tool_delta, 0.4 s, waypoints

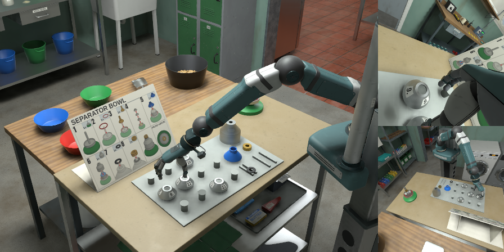R -65 1076 1286, 0 100 0, -100 0 -3, 77, tips 15 1 125, 24 92 125, 6 92 125. Base. Camera 1158, 0 55 83, 100 0 0

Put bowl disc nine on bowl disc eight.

R533520525499500495500t500500500i500500500m500500500 B500500500
